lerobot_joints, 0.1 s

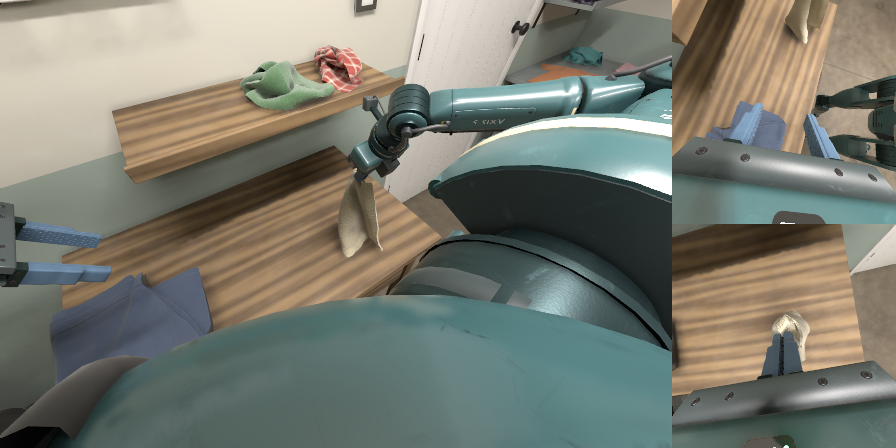R joints 80 98 -91 132 -116 62 48, 372 -400 1015, 43 -6 -90, -12 -99 0, 3. L joints 78 44 -70 107 104 -74 -33, 437 69 1106, -3 -57 -82, -100 5 0, 58. Torso joints 475. Base. Head -43 52. Camera 84 -52 1396, 46 -42 -78, -68 -73 0
{"right_j1.pos": 79.5, "right_j2.pos": 98.0, "right_j3.pos": -91.1, "right_j4.pos": 131.8, "right_j5.pos": -115.8, "right_j6.pos": 62.1, "right_j7.pos": 47.6, "right_grip.pos": 3, "left_j1.pos": 77.8, "left_j2.pos": 44.3, "left_j3.pos": -69.6, "left_j4.pos": 106.6, "left_j5.pos": 103.9, "left_j6.pos": -74.1, "left_j7.pos": -33.2, "left_grip.pos": 53, "t1.pos": 474.7, "forward.pos": 0.0, "left.pos": 0.0, "turn_left.pos": 0.0, "pan.pos": -43.0, "tilt.pos": 51.5}

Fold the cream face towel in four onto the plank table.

{"right_j1.pos": 76.8, "right_j2.pos": 91.0, "right_j3.pos": -93.1, "right_j4.pos": 128.1, "right_j5.pos": -119.9, "right_j6.pos": 59.9, "right_j7.pos": 50.2, "right_grip.pos": 1, "left_j1.pos": 77.8, "left_j2.pos": 44.3, "left_j3.pos": -69.6, "left_j4.pos": 106.6, "left_j5.pos": 103.9, "left_j6.pos": -74.1, "left_j7.pos": -33.2, "left_grip.pos": 53, "t1.pos": 474.7, "forward.pos": 0.0, "left.pos": 0.0, "turn_left.pos": 0.0, "pan.pos": -43.0, "tilt.pos": 51.5}
